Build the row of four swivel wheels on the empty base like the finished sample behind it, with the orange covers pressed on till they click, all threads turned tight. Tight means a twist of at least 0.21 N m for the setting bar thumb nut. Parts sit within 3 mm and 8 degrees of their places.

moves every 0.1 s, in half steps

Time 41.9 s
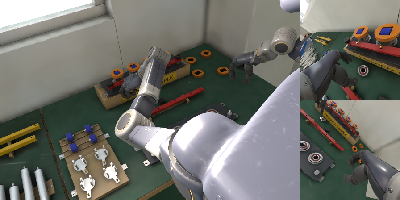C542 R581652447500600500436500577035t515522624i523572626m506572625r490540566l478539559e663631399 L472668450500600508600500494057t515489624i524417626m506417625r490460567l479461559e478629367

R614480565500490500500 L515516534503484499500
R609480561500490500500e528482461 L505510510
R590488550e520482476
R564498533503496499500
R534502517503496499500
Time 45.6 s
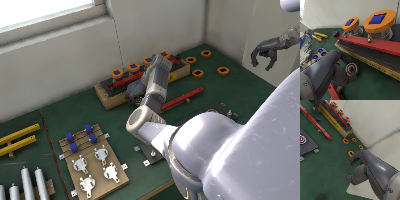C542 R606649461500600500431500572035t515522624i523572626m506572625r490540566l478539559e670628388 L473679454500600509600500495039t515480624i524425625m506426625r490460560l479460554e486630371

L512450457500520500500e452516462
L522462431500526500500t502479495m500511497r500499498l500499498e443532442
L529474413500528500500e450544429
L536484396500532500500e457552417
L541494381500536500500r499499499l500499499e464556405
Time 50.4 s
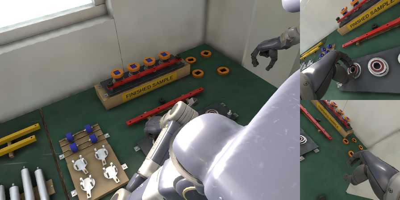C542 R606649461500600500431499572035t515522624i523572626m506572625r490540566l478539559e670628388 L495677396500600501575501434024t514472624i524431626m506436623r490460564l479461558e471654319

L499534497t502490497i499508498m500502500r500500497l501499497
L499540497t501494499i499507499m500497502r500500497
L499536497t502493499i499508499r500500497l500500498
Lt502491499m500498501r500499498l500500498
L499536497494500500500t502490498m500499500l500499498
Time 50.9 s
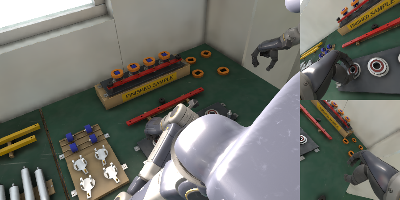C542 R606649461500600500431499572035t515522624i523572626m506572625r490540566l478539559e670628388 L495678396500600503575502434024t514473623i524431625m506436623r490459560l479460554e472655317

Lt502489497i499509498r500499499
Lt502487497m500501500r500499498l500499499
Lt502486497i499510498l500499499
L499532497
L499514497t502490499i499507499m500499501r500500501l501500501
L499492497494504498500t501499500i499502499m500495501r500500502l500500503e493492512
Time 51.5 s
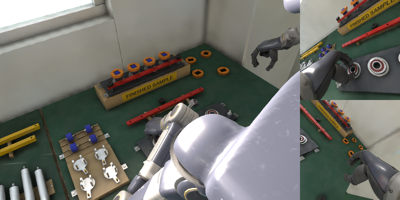C542 R606649461500600500431500572035t515522624i523572626m506572625r490540566l478539559e670628388 L495678396500600501575501434024t515472624i524430625m506436624r490458559l479459553e472655318

L497466497496520499500t501505501i499499500m501492502r500501506l500501504e476480506
L490442492500540500500t500507501i500497500r499500504
R502496494500500500500 L468436473500562500500t500506501r499500503
L444442457500576500500t500503500i500498500m500498500r500500502l500500502
L429462449500580500500t500507500i500493500m500493500r500500502
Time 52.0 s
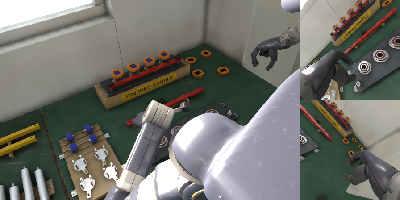C542 R606649461500600500431500572035t515522624i523572626m506572625r490540566l478539559e670628388 L486664390500600500533500406035t515478624i524428625m507428625r490459564l478460558e461646305

L426484448500578500500
L423494449501576498500r500501501l500501501
L423496449501574498500r500501501
R501500498 L425496450500572500500
L424498447500576500500l501501501
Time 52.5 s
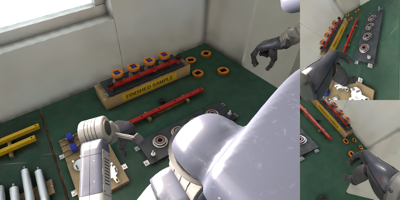C542 R606649461500600500431500572035t515522624i523572626m506572625r490540566l478539559e670628388 L465662376499600499464499407047t515484625i524422625m507422625r490460566l478461559e459632279

L419496443501582498500
L426498448503578499500
L442504461503562499500
L465508474500540500500
L486508486
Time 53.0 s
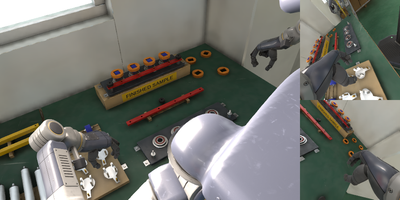C542 R605649461500600500431500572035t515522624i523572626m506572625r490540566l478539559e670628388 L450663365501600501421501438047t515484625i524422625m507422625r490460566l479461560e454626282

hold
L503502499
hold
hold
L501500498500502500500
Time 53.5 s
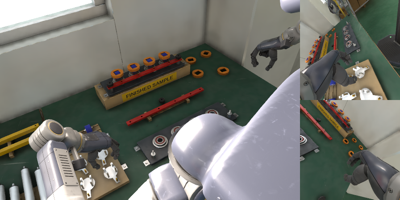C542 R606649461500600500431500572035t515522624i523572626m506572625r490540566l478539559e670628388 L450664365500600500421500439047t515484625i524422625m507422625r490460566l479461560e454626283

hold
hold
L501520498e500500500
L500540500
L500550500499500502500
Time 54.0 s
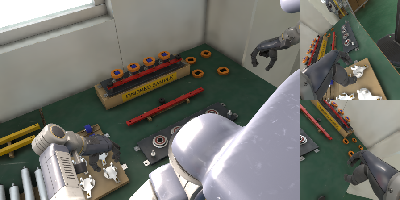C542 R606649461500600500431500572035t515522624i523572626m506572625r490540566l478539559e670628388 L450669366500600500421500439047t515484625i524422625m507422625r490460566l479461560e455627283

L501550498
L501540498
L503526499
L501512498
hold
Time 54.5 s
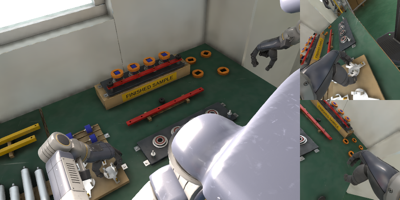C542 R606649461500600500431500572035t515522624i523572626m506572625r490540566l478539559e670628388 L450677366500600500420499439047t515484625i524422625m507422625r490460566l479461560e457631283

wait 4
L502500501
hold
L503498499
hold
hold
L503500499500498500500t500495500i500504500m500504500
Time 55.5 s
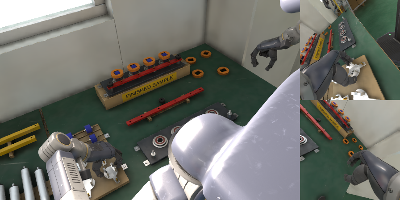C542 R606649461500600500431500572035t515522624i523572626m506572625r490540566l478539559e670628388 L450677366500600500421499439047t515484625i524422625m507422625r490460566l479461560e457631283

Lt500488500i500512500m500512500
L503500499t500488500i500512500m500512500
Lt500496499i499501500m499502499
Lt501485496i499503498m499504497r500499498l500499498
Lt503473491i498509497m499509495r500500497l501500497
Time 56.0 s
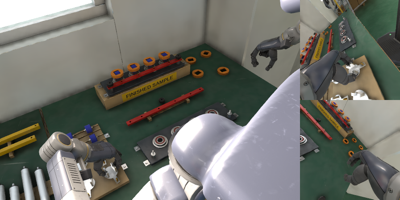C542 R606649461500600500431500572035t515522624i523572626m506572625r490540566l478539559e670628388 L450677366500600500421499439033t515477624i524428625m506429625r490460566l479461559e457632283

L501496498t503471490i499514496m500513495r500500497l501500497
L503488499r500500497l501500497
L503468499t502472490i498516496m499516495r500500497
L506446502i498516496r500500497l500500498e485474501
L530434516500504500500r500500497l500500498e479470509
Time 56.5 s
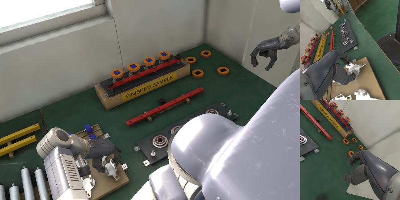C542 R605649461500600500431500572035t515522624i523572626m506572625r490540566l478539559e670628388 L451671366500600500421499439031t515475624i523429625m506429625r490460561l479461555e455629283

L558436533e480478520
L588460551500504500500t503471490m500515495r500499497l500499498e484494537
L607488562500504500500e485506550
L618500567501506498500e486510563
L618502567501506498500r500499499l500499499e487508574
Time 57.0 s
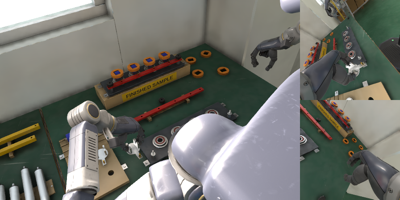C542 R606649461500600500431500572035t515522624i523572626m506572625r490540566l478539559e670628388 L474663381500600499418499442031t515475624i524429625m506429625r490459557l479460552e451627294

L615502568502504501500e489506586
L615502568502504501500e493506596
L618502567501504498500t502471490r499499499l500499499e499500604
L618502567501504498500e508496612
L615502568502504501500e518496616
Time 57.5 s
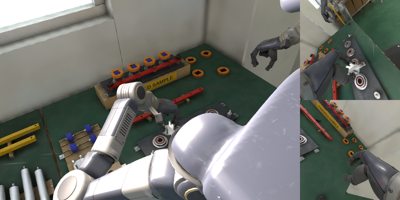C542 R606649461500600500431500572035t515522624i523572626m506572625r490540566l478539559e670628388 L506663400500600499416499446031t514475624i524429625m506429625r490458556l478458551e449627321

L615500568502504501500e530494618
L615500568503504499500e542492619
L615502570503506499500e553488614
L611502568e564486608
L602502563502504501500e569488595
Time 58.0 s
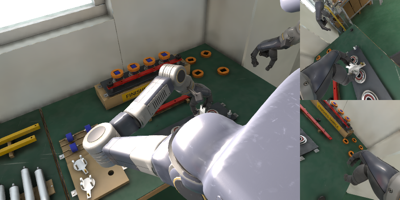C542 R606649461500600500431500572035t515522624i523572626m506572625r490540566l478539559e670628388 L538664419500600499413499450031t514475624i524429625m506429625r490458556l478458551e461624353

L578506547e558494567
L552510531503502499500e542498542
L524512516
L503512503
L496508499
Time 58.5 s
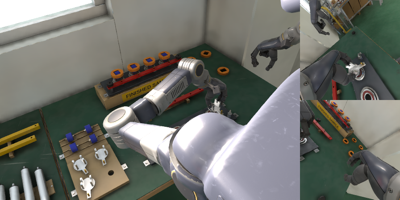C542 R606649461500600500431500572035t515522624i523572626m506572625r490540566l478539559e670628388 L551667427500600500412500452031t514475624i524429625m506429625r490458556l478458551e471624364

L496504499
L499502497
hold
hold
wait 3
L497498497
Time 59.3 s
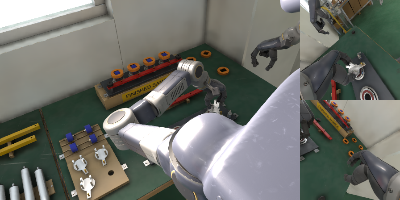C542 R606649461500600500431500572035t515522624i523572626m506572625r490540566l478539559e670628388 L551668427500600500412500452031t514475624i524429625m506429625r490458556l478458551e471624364

hold
hold
hold
L499502497
L499504497
hold
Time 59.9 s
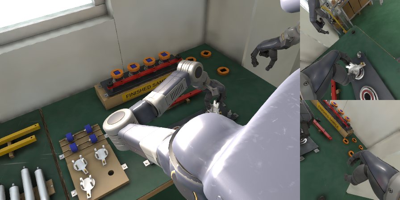C542 R606649461500600500431500572035t515522624i523572626m506572625r490540566l478539559e670628388 L551668427500600500412500452031t514475624i524429625m506429625r490458556l478458551e471625363

hold
hold
L499506497
L499512497501500498500
L499518497
L499520497
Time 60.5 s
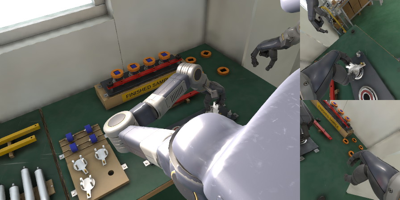C542 R606649461500600500431500572035t515522624i523572626m506572625r490540566l478539559e670628388 L550671427500600500412500452031t514475624i524429625m506429625r490458556l478458551e471626362

L499516497
L499512497
L501506498
L501502498
hold
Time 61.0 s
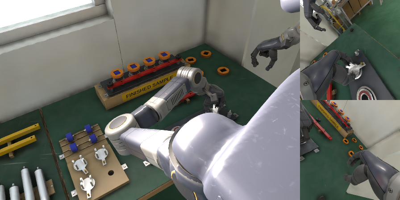C542 R606649461500600500431500572035t515522624i523572626m506572625r490540566l478539559e670628388 L551674427500600500412500452031t514475624i524429625m506429625r490458556l478458551e472628362

hold
L499500497500498500500t501485496i499508498m500508497
Lt500501500i500501500m500501500
Lt500501500i500498500m500499500
L499496497t500502500i500497500m500497500
L499474497t500502500i500496500m500496500
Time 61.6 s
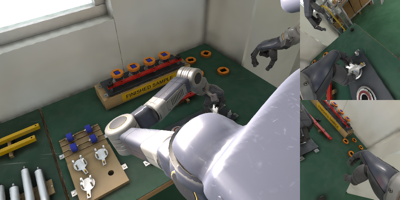C542 R606649461500600500431500572035t515522624i523572626m506572625r490540566l478539559e670628388 L550674427500600500413500451036t514478624i524427625m506427625r490458556l478458551e472628362

L491448495500502500500t500501500i500499500m500499500e489472506
L458442482t500506500i500496500m500496500r500502502l500501501e465472485
L419450467500504500500t501505500i500497500r500502506l501502505e446484456
L390470458500504500500l500501503e437500429
L377488453500504500500l501501505e440508415
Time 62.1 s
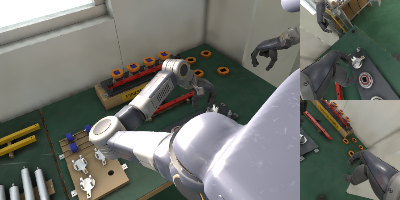C542 R606649461500600500431500572035t515522624i523572626m506572625r490540566l478539559e670628388 L535662421500600500412500453046t515484624i524423625m506422625r490460561l478460554e461624353

L373498451500504500500r500500502l501501504e449512410
L375500452500504500500r500500502e458508413
L377500451497504501500r500500502l500501502e466504416
L375498452497504501500r500500502e474502422
L373498451498504499500r500500502l500500501e480500428
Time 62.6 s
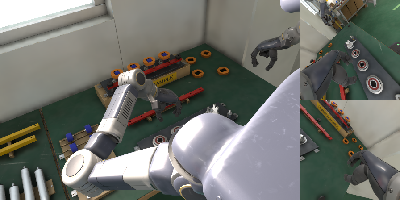C542 R606649461500600500431500572035t515522624i523572626m506572625r490540566l478539559e670628388 L504662410500600500410500456047t515484624i524423625m506422625r490460564l478461559e450626329

L373500451500504500500e485496434
L373500451499504502500e487492444
L375498452497506501500e489488455
L375498452e490484464
L374498454500504500500e492480471
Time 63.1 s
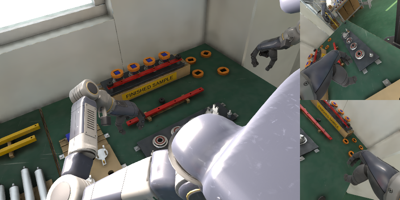C542 R606649461500600500431500572035t515522624i523572626m506572625r490540566l478539559e670628388 L466662395501600500408500460047t515484624i524423625m506422625r490460566l478461559e447624313

L380498454499504502500e492478482
L388498457499504502500e490474492
L414504467
L442510478
L472510489
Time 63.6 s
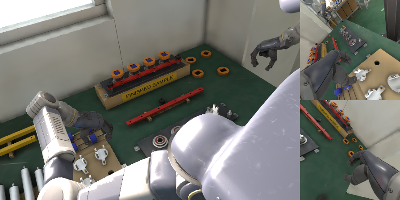C542 R605649461500600500431500572035t515522624i523572626m506572625r490540566l478539559e670628388 L440663385501600500408501462047t515484624i524423625m506422625r490460566l478461559e445619310

hold
L503502499
hold
hold
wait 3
L503498499
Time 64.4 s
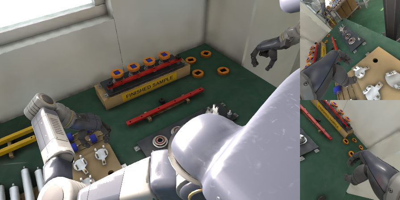C542 R606649461500600500431500572035t515522624i523572626m506572625r490540566l478539559e670628388 L439664385500600500408500462047t515484624i524423625m506422625r490460566l478461559e445619311

L504498500
hold
L501500498
hold
L501502498500502500500
L501518498
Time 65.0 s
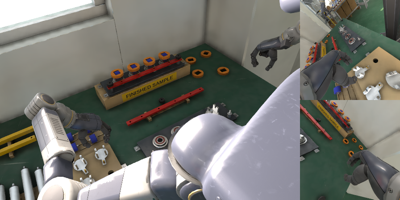C542 R606649461500600500431500572035t515522624i523572626m506572625r490540566l478539559e670628388 L439664385500600500407500463047t515484624i524423625m506422625r490460566l478461559e445620311

L501538498
L501550498
L499552497e507516505
L499540497
L501526498
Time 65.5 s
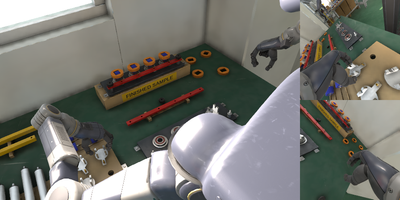C542 R606649461500600500431500572035t515522624i523572626m506572625r490540566l478539559e670628388 L439676385500600500407500463047t515484624i524423625m506422625r490460566l478461559e447624312

hold
L501502498
hold
hold
Lt500492500i500508500m500508500
Lt500488500i500511500m500512500
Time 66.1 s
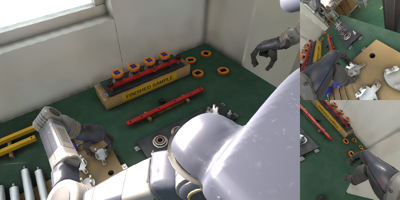C542 R606649461500600500431500572035t515522624i523572626m506572625r490540566l478539559e670628388 L439677385500600500407500463039t515480624i524427625m506427625r490460566l478461559e447625312

Lt500489500i500511500m500511500
Lt501494499i499501500m500502499
Lt502482495i499506498m500506496r500499498l501500498
Lt503471490i498511496m499511494r500500497
L501496498i499514496m499513495l501499497
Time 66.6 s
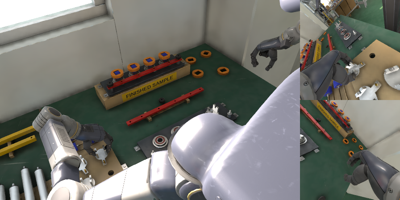C542 R605649461500600500431500572035t515522624i523572626m506572625r490540566l478539559e670628388 L439677385500600500407500463031t516475624i523429625m506429625r490460563l479461558e447625312

L503488499t502471491i498517496m499516495r500500497
L504464500r500500497l501500498
L514444503t502471490l500500498
L556446517500498500500r500499497l500500498e496490494
L600460530500496500500e501504496
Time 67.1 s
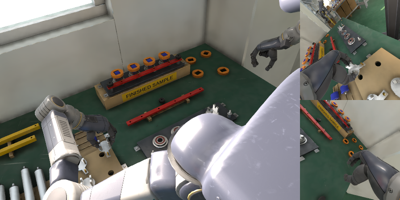C542 R605649461500600500431500572035t515522624i523572626m506572625r490540566l478539559e670628388 L447667388500600500408500462031t515476624i523430625m506430625r490459559l479460554e446623311

L624478539500494500500r500499497l500499498e507516505
L634492543e508520518
L637498544501496498500e510520530
L635496543501494498500r500499499l500499498e510516540
L634496541501494498500e511512549
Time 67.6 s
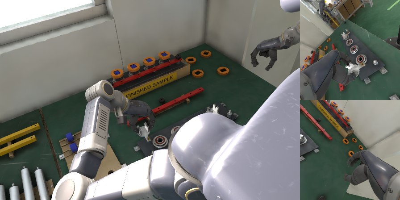C542 R606649461500600500431500572035t515522624i523572626m506572625r490540566l478539559e670628388 L484665400500600499409500458031t515476624i523430625m506430625r490458557l478459551e449627317

L634496541502494501500e513508561
L634496543502494501500r500499499e517504573
L634496541501496498500e522502581
L630496541501496498500e529498586
L622498538501494498500e534494586
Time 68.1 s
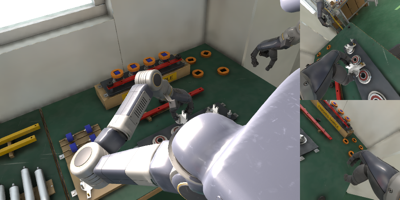C542 R606649461500600500431500572035t515522624i523572626m506572625r490540566l478539559e670628388 L520664413500600499411500454031t515476624i523430625m506430625r490457556l478458551e454627337

L596504530
L563510520
L529512509502498501500
L506510500
L497508497
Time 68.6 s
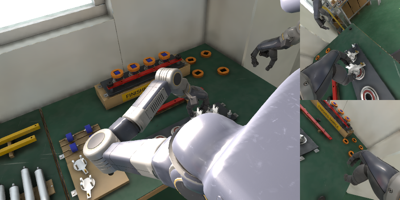C542 R606649461500600500431500572035t515522624i523572626m506572625r490540566l478539559e670628388 L532667417500600500412500452031t515476624i523430625m506430625r490457556l478458551e459628348

hold
hold
hold
L499500497
hold
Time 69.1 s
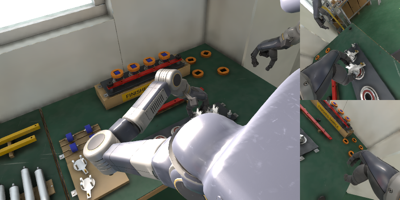C542 R606649461500600500431500572035t515522624i523572626m506572625r490540566l478539559e670628388 L532668417500600500412500452031t515476624i523430625m506430625r490457556l478458551e459628348

L499498497t501470490
hold
hold
hold
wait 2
L497498497
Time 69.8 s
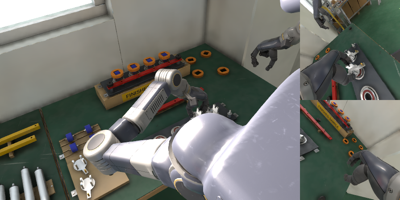C542 R606649461500600500431500572035t515522624i523572626m506572625r490540566l478539559e670628388 L532668417500600500412500452031t514476624i523430625m506430625r490457556l478458551e459628348

hold
hold
hold
L501508496499498497500
L504518495499496497500
L501524496
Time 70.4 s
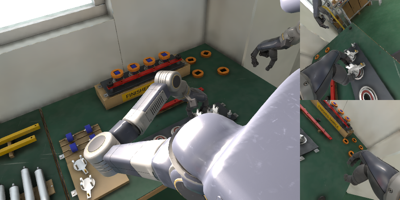C542 R606649461500600500431500572035t515522624i523572626m506572625r490540566l478539559e670628388 L532670416501600499413500451031t514476624i523430625m506430625r490457556l478458551e460630347

L499524497
L499518497
L501512498
L501506498t504470490
L500502496
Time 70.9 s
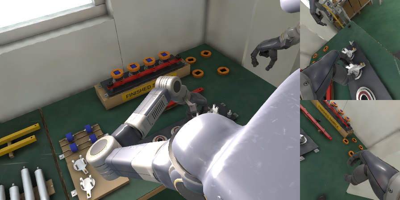C542 R606649461500600500431500572035t515522624i523572626m506572625r490540566l478539559e670628388 L532674417501600499413500450031t514476624i523430625m506430625r490457556l478458551e461632346

L500500496
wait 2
Lt502484496i500508498m500508498
L500500496500498500500t501500500i500501500m500501500
Lt500501500i500498500m500499500
L500496496500500500500t500502500i500497500m500497500e497492503
L499474497500502500500t500503500i500496500m500496500e495480509
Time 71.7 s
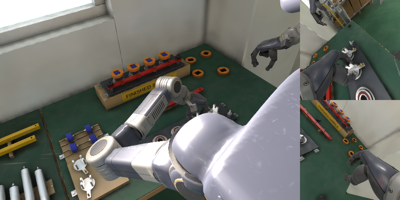C542 R606649461500600500431500572035t515522624i523572626m506572625r490540566l478539559e670628388 L532674416501600499413500450036t514478624i523428625m506427626r490457556l478458551e460632346

L491450495t500501500i500499500m500499500e489476506
L462444475500504500500t501506500i500496500m500496500r500502502l500501501e476478480
L425450454500506500500r500502506l501502506e461484444
L401468441500508500500t501504500r500500505l500501504e459496418
L389490432500508500500r500501503l500501503e466506404
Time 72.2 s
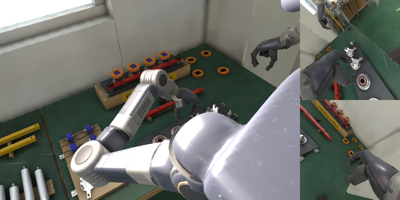C542 R606649461500600500431500572035t515522624i523572626m506572625r490540566l478539559e670628388 L518662408501600500411500454047t514484624i523423625m506423626r490459561l478460555e453627335

L386498429500508500500r500500502l500500502e475506398
L386500429500510500500e482502401
L385500430500510500500r500500502e489500410
L385500430498508499500r500500502l501500502e495496417
L383498430497508501500r500500502e498492426
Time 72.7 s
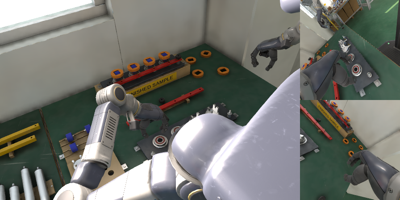C542 R606649461500600500431500572035t515522624i523572626m506572625r490540566l478539559e670628388 L488662389501600500408501461047t515485624i523423625m506422626r490459564l478460557e449628309

L383498430499508502500r500500502e501488436
L385500430500508500500l500500501e500484444
L385500430500508500500
L383498430499508502500l500501501
L385498430499508502500e495474474
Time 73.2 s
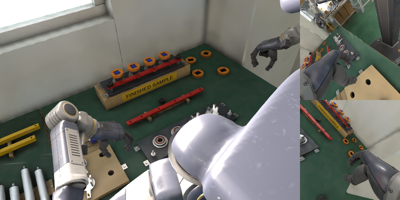C542 R606649461500600500431500572035t515522624i523572626m506572625r490540566l478539559e670628388 L456662370501600501405501468047t515485624i523423625m506422626r490459565l479461559e450625294

L391500433497508501500e490462481
L398500435497508501500e486448486
L421504450499506502500e487458495
L446508467500504500500
L474508484
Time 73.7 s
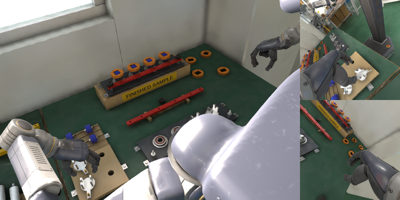C542 R605649461500600500431500572035t515522624i523572626m506572625r490540566l478539559e670628388 L433663356501600500404501474047t515485624i523423625m506422626r490459566l479461560e447616290

L493504495
hold
L503502499
hold
hold
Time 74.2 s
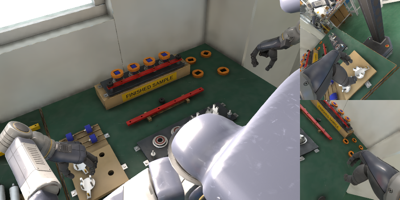C542 R605649461500600500431500572035t515522624i523572626m506572625r490540566l478539559e670628388 L431664355501600500403501474047t515485624i523423625m506422626r490459566l479461560e447616290

hold
hold
L502498501
hold
L503498499
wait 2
L501520498501500503500
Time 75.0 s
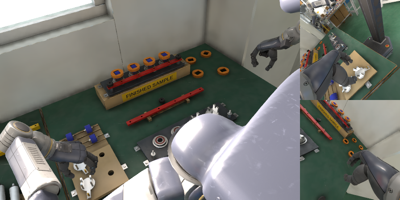C542 R605649461500600500431500572035t515522624i523572626m506572625r490540566l478539559e670628388 L432663355501600500403501474047t515485624i523423625m506422626r490459566l479461560e447616290

L501540498
L503550499
L501550498e505518504
L501540498e503510503
L501526498
